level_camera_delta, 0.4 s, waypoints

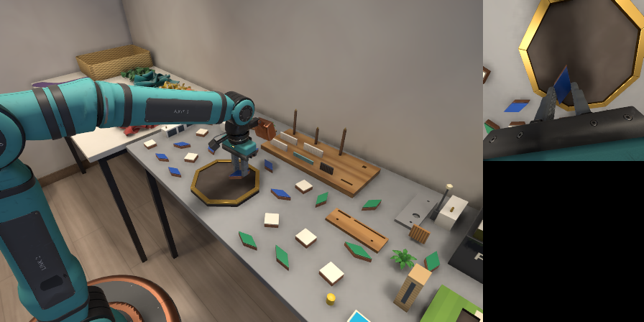R -30 573 730, 0 100 0, -71 0 71, 28. Base. Camera 637, -3 59 81, 100 5 0

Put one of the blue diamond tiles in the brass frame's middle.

R486509529500506500496 B500500500
